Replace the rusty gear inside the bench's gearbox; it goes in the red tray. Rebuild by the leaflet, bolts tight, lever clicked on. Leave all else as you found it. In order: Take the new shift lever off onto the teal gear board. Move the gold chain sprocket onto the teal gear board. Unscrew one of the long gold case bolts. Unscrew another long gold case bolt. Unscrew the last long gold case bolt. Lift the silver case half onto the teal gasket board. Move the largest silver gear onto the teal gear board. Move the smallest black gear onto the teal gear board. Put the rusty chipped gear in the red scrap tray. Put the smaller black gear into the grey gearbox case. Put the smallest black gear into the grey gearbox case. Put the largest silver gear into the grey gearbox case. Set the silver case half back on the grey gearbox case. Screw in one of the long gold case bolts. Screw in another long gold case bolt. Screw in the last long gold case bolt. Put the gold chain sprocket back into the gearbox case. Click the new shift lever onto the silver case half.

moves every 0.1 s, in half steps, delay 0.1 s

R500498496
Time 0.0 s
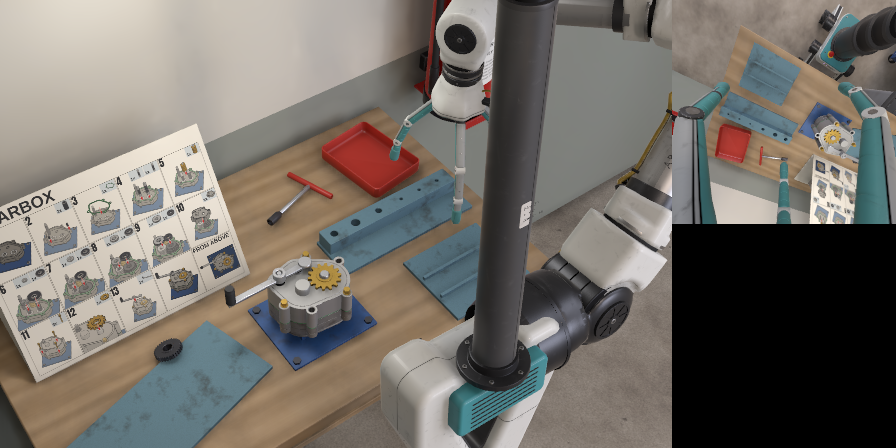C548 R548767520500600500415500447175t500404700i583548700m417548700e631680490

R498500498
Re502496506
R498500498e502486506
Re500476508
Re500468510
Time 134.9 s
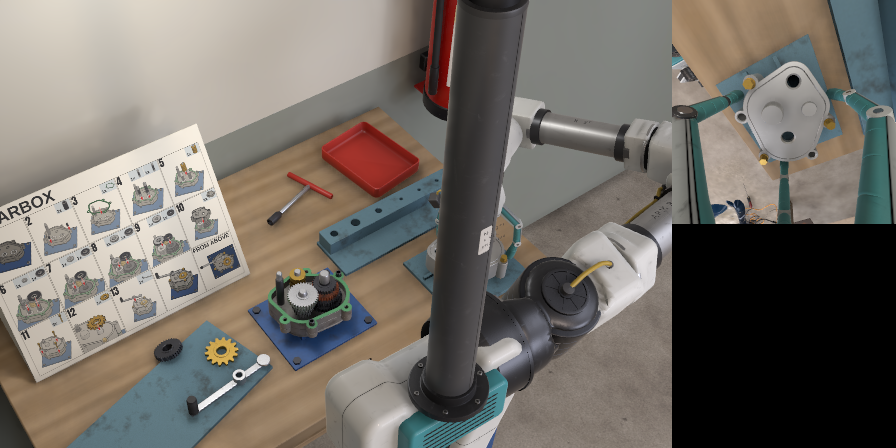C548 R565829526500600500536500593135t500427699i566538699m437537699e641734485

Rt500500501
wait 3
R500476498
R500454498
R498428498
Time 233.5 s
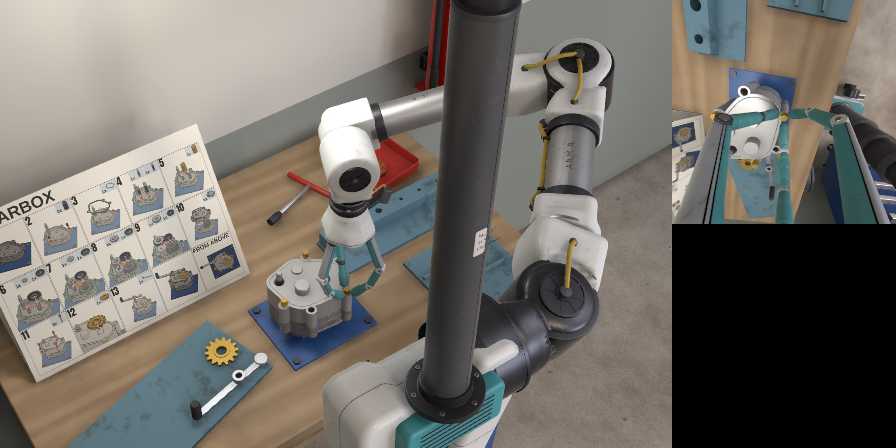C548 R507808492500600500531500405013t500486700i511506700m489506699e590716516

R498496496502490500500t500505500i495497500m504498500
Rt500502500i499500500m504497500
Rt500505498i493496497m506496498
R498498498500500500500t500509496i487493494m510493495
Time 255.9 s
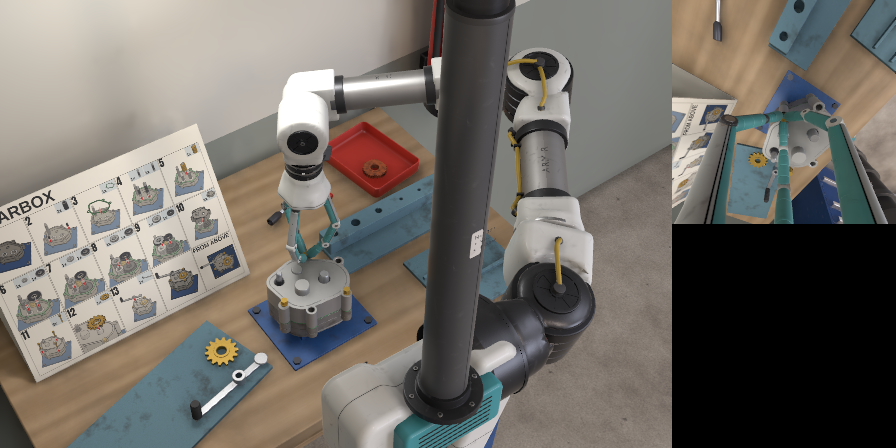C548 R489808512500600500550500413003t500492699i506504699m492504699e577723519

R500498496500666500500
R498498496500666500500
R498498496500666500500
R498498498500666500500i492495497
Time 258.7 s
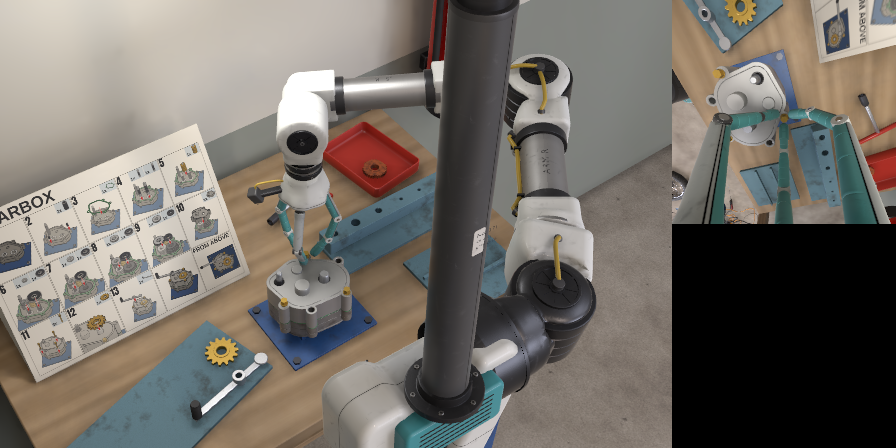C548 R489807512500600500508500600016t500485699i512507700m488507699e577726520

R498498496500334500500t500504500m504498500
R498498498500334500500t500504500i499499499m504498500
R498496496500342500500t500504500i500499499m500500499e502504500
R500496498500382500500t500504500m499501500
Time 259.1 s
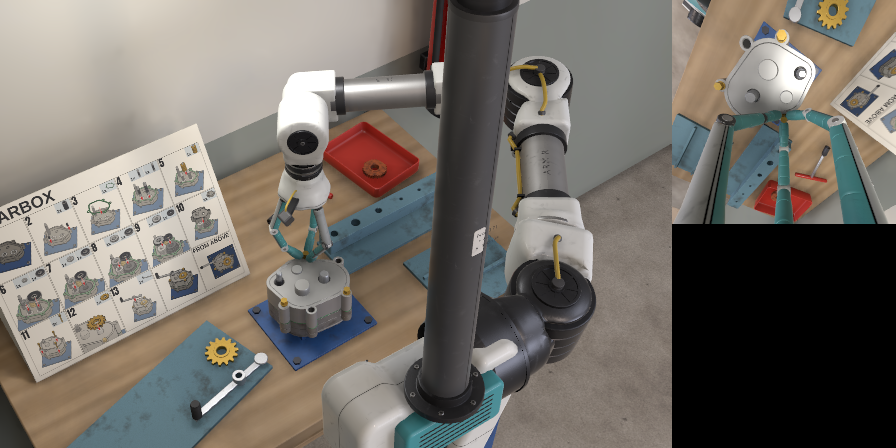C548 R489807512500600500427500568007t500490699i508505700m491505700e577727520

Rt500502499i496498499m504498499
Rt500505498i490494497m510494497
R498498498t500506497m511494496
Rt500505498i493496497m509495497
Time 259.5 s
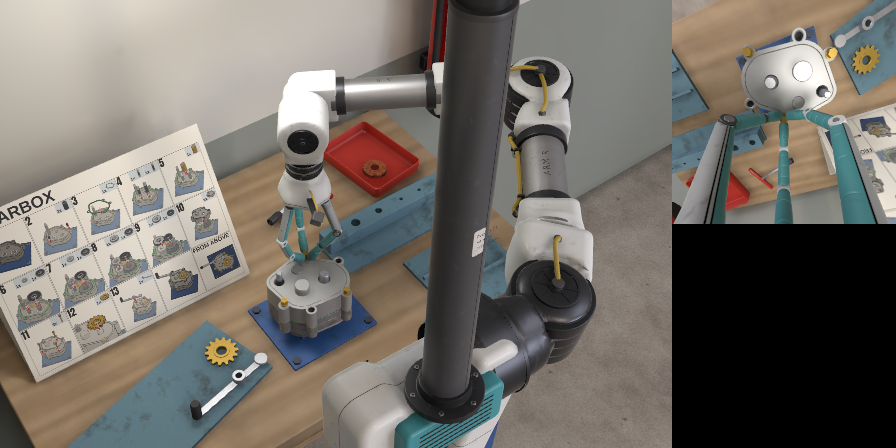C548 R489807512500600500403500525007t500491699i508505699m491505700e577727520

Rt500504498i494497498m507496497
R500498498502508500500
R500498498502550500500i495497498
R500498498500598500500
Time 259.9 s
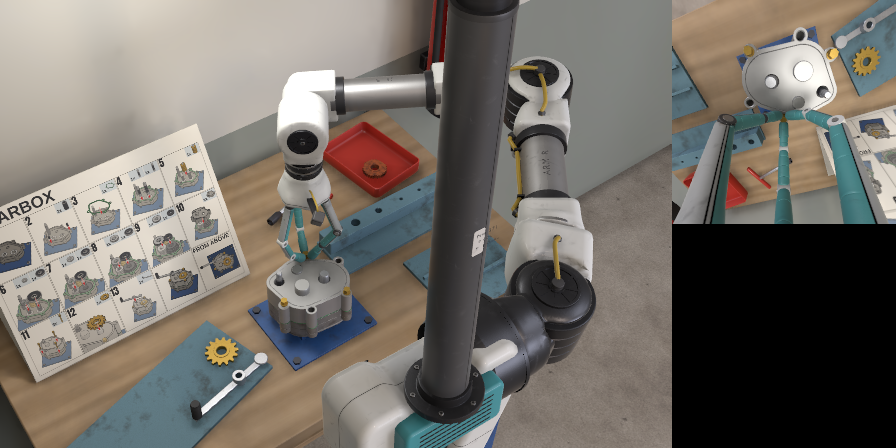C548 R489807512500600500403500524006t500490699i508504699m491505700e577727520

R500498498500636500500e502498500
R500498496500656500500i493498498m505495498
R498498496500662500500t500505499i492499498m505493498
R498498496500666500500i491498497m506493497e502492498
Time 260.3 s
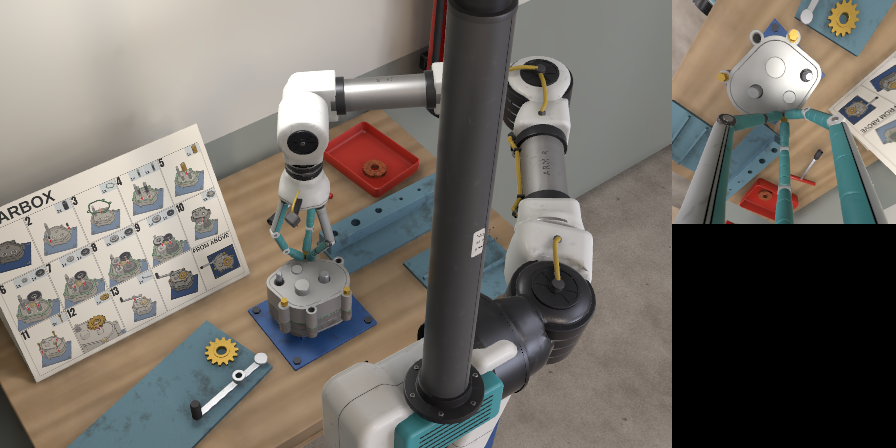C548 R489807512500600500433500575006t500490699i509503699m492506699e577727520

R500498496500666500500t500506498i490498497m507492497
R500498496500666500500
R500498496500666500500
R500498498500666500500m507491496e504498500
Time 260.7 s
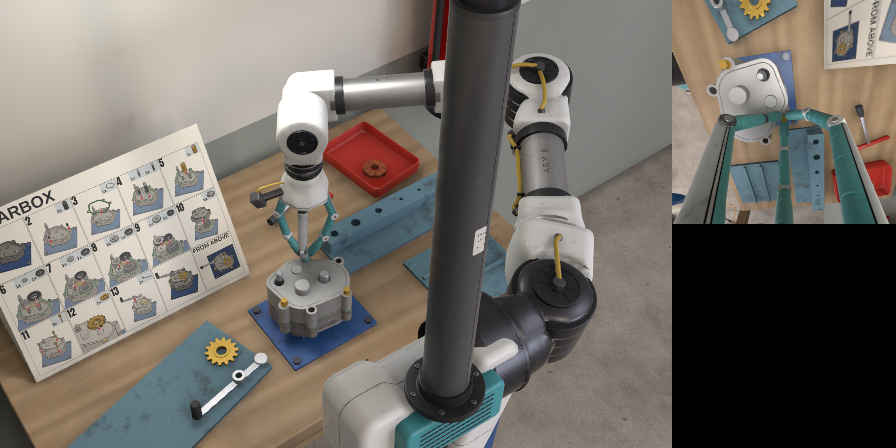C548 R489807512500600500516500599006t500491699i508504699m492505700e577726520

R500498496500668500500
R500498496500668500500
R500498496500668500500e506490498
R500498496500666500500
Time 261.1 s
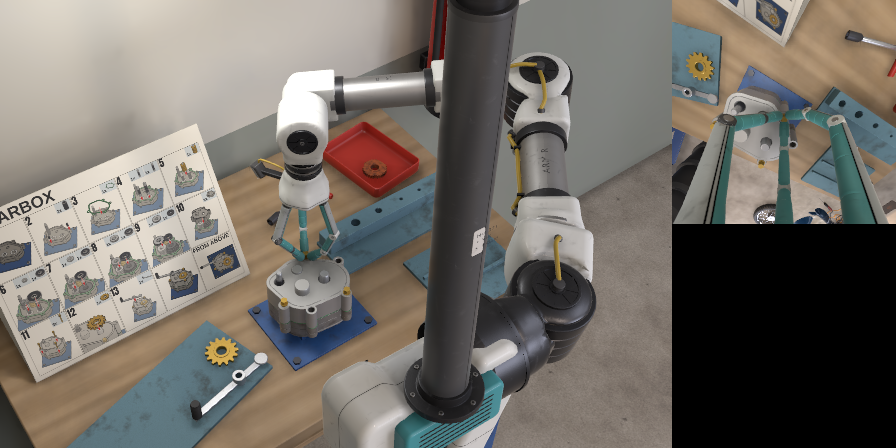C548 R489808512500600500587500549006t500491699i508504699m492505699e577725520

R498498496500666500500
R498498496500666500500
R498498496500668500500e502496500
R498498496500668500500i492496496m509497497
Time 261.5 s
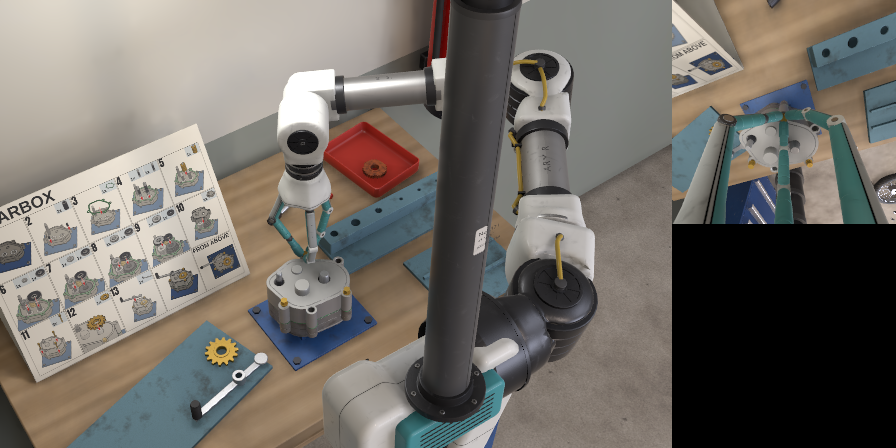C548 R489808512500600500593500463004t500492699i507504699m492503699e577724519

R498498496500668500500
R498496498500666500500e500488498
R500496498500666500500i491496497m507496498
R500498496500666500500
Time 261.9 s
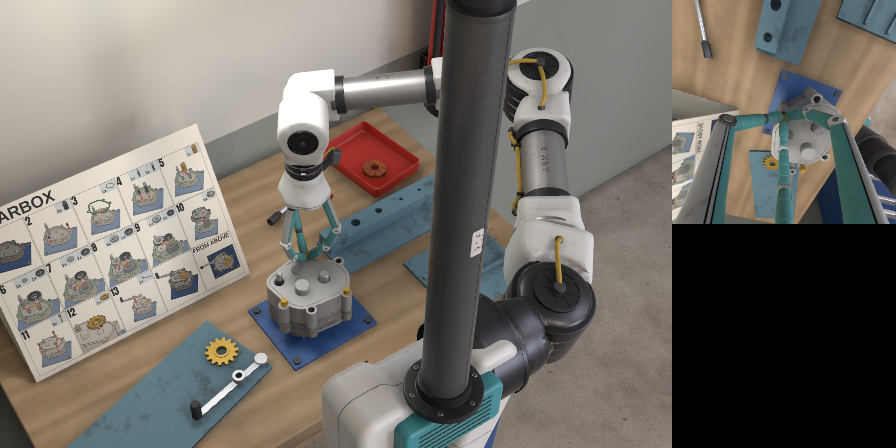C548 R489808512500600500529500404004t500492698i509504699m494504699e577723519

R500498496500668500500
R500498496500668500500e502490498
R500498496500668500500
R500498496500650500500t500505498i492497497m506496497
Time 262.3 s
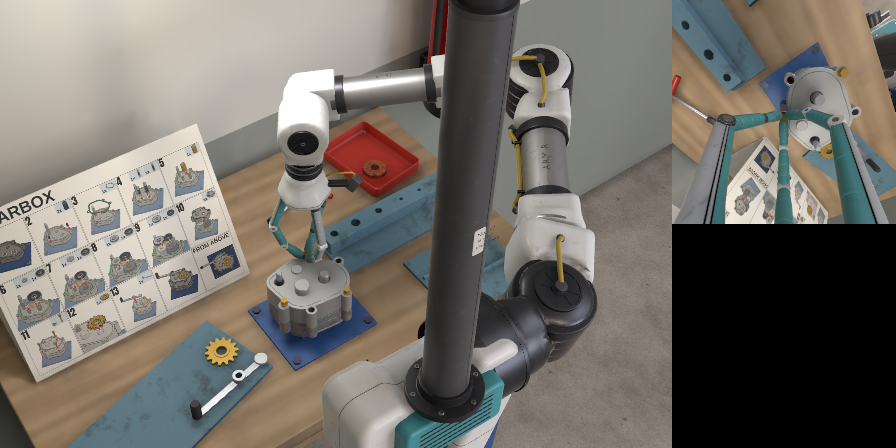C548 R489808512500600500443500418006t500490699i508504699m492504699e577721519

R500498496500568500500t500502499i498499499m502498499
R500498496500470500500t500499500i501500500m500501500
R500498498500394500500t500499500i502500500m500501500e504508502
R500498498500354498500t500497500i503501500m498502500
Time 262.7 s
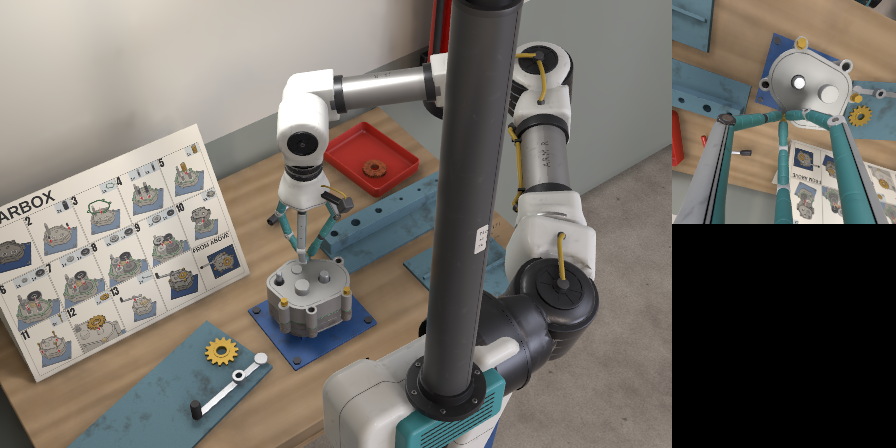C548 R489808512500600500411500454005t500490699i508504699m492503699e576720519

R500498498500340498500t500497500i504502500m497502500
R498496498500336498500m497502500
R500496496500334500500i502502500e502508500
R500498496500334500500m499502500
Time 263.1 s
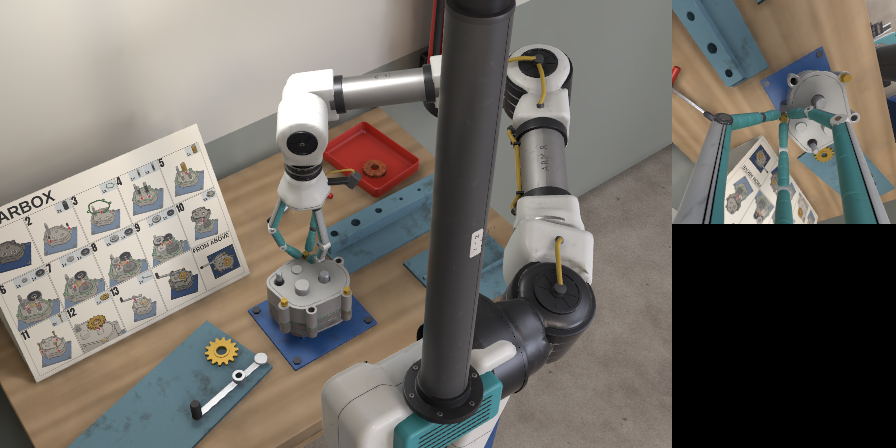C548 R489808512500600500471500404013t500487699i512506699m488505699e576722519

R498498498500332500500
R498500498500334500500t500499500
R498498498500334500500e504508500
R500496498500334500500
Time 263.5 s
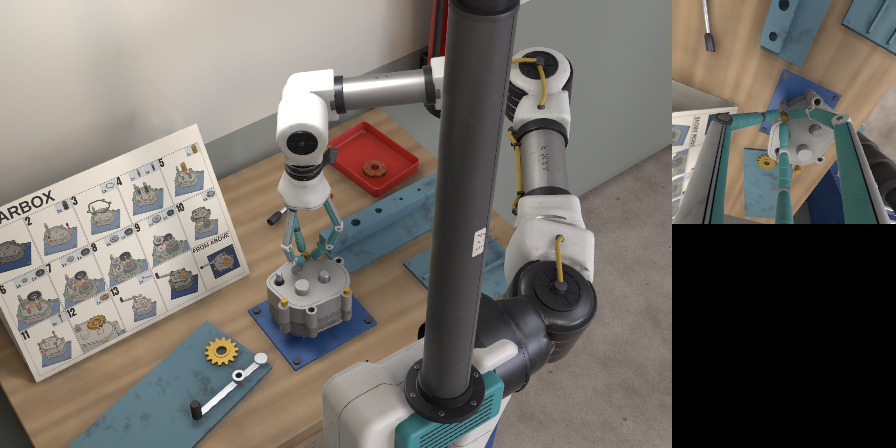C548 R489808512500600500557500418015t500486699i513507699m488507699e577723519

R500496496500332500500t500500501
R500498496500332500500
R500500498500332500500
R498498498500334500500e506506500
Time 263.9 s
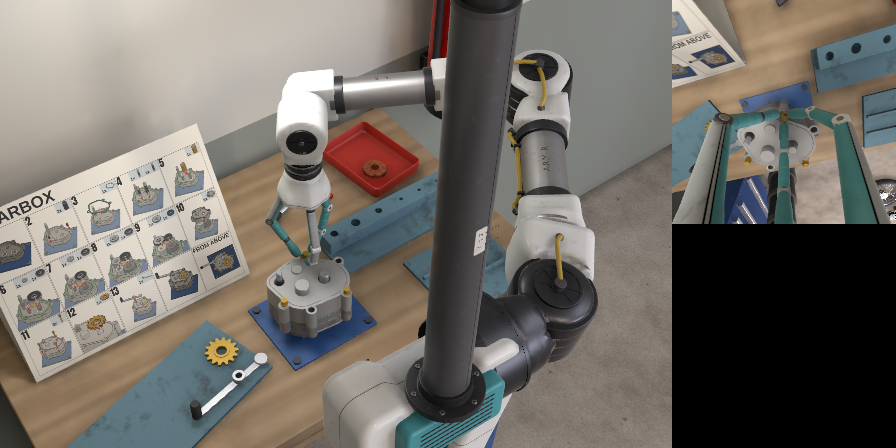C548 R489808512500600500600500493016t500486700i513507699m488507699e577724519

R500498498500334500500
R500498496500334500500
R500498496500334500500
R500498498500332500500
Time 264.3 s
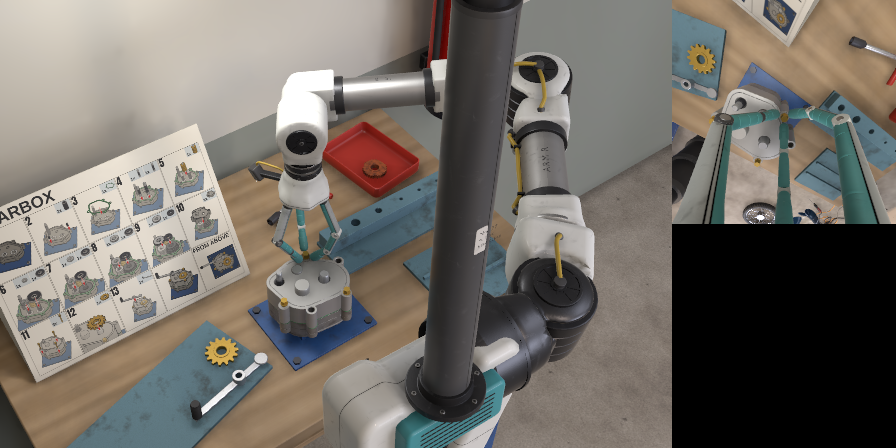C548 R489808512500600500568500573016t500486700i513507699m488507699e577725520

R500498498500332500500e506504500
R498498498500332500500t500503500i498499501m502499501
R498498498500334500500t500505500i497498501m504498501
R500498496500334500500t500505500i496498500m504498500
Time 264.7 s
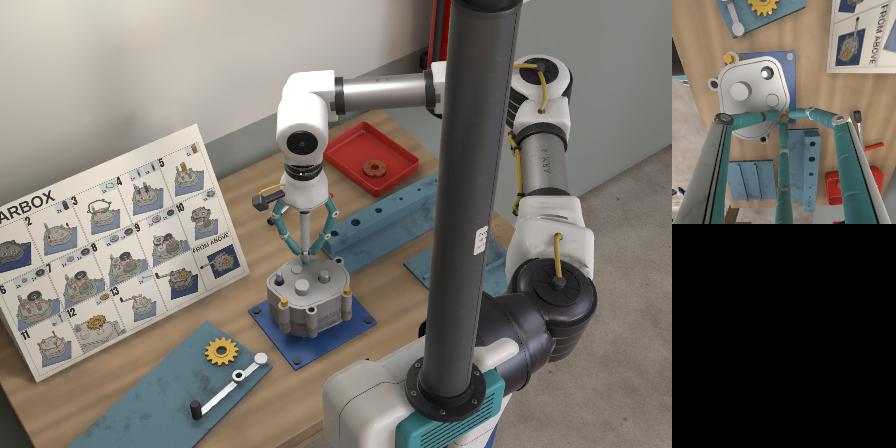C548 R489808512500600500485500599015t500487700i512507699m488507700e577726520

R500496496500334500500t500506500i495497500m506497500
R500498496500342500500t500500499i495497500m506497500e504504500
R498498498500382500500t500502499i498499499m503498499
Rt500505498i494497497m506496496
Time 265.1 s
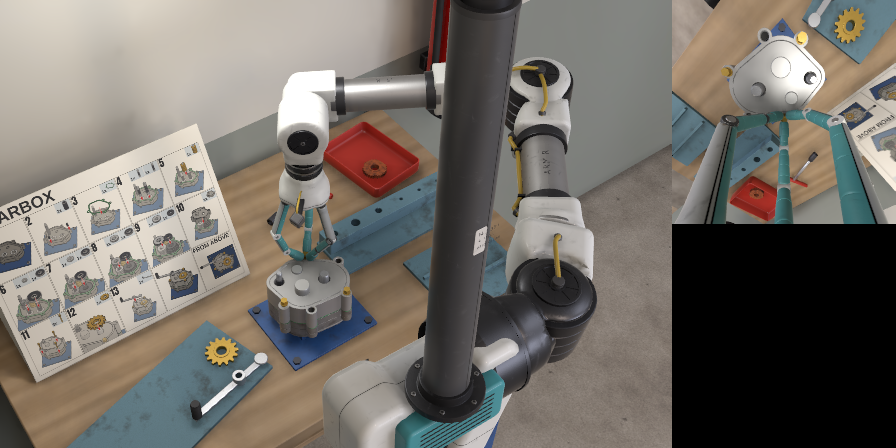C548 R489807512500600500414500551004t500492700i508504700m493504701e577727520

R498498498500470500500t500509498i492495496m509495495
Rt500505499i495497498m506497497
hold
hold
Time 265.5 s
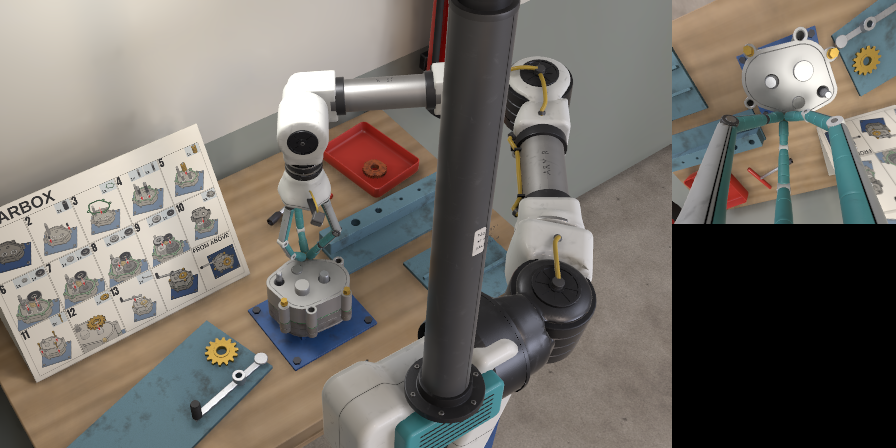C548 R489808512500600500403500524001t500493699i506504699m493503699e577727520

R498498498500550500500
R498498498500600500500
R498498498500640500500
R498498496500656500500e502496500
